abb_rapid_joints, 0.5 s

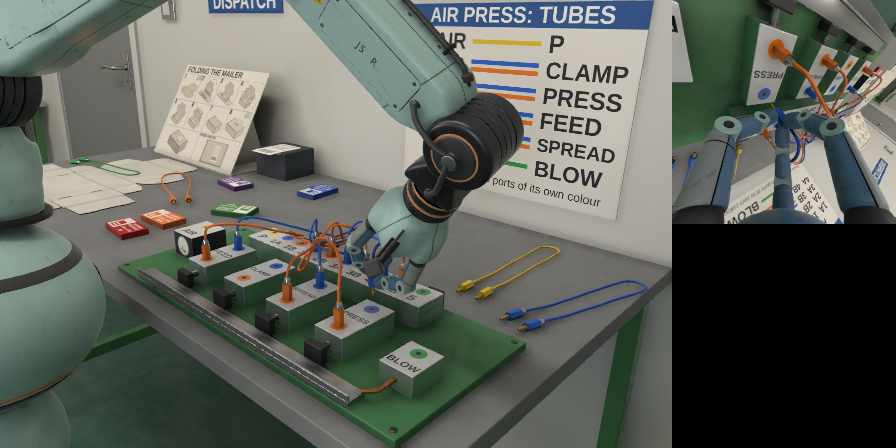R joints 74 54 78 32 81 -155, 218 -442 100, 29 57 -77, 33 70 64, 10, tips 0 -17 147, 8 4 144, -12 4 145. Torso joints 292. Base. Camera -382 -778 406, 78 52 -34, 55 -83 0
MoveAbsJ [73.9,54.0,78.0,31.8,80.6,-155.3], vmax, fine, tool0;
g_MoveTo 9.7;
Set_thumb [0.0,-17.0,146.9];
Set_index [8.1,3.7,143.6];
Set_middle [-11.8,4.5,145.0];
Set_torso [292.2];
Set_base [0.0,0.0,0.0];

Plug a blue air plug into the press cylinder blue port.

MoveAbsJ [73.8,54.8,77.8,31.4,80.1,-154.9], vmax, fine, tool0;
g_MoveTo 0.0;
Set_thumb [0.0,-16.9,146.4];
Set_index [-1.4,2.2,138.8];
Set_middle [-3.2,3.8,141.6];
Set_base [-0.1,-0.1,0.0];
